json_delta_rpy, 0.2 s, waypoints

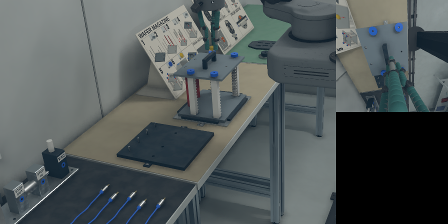R 443 -115 244, 2 0 -100, -83 -56 -1, 20. Base. Camera -256 1419 841, 46 -77 -45, -88 -46 -10

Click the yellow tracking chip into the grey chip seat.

{"arm": {"position": {"x": -36.3, "y": -6.6, "z": -24.0}, "rotation": {"roll": -0.2, "pitch": 0.7, "yaw": 0.0}, "grip": 0.00}, "base": {"forward": -0.1, "left": 0.3, "turn_left": 0.0}}
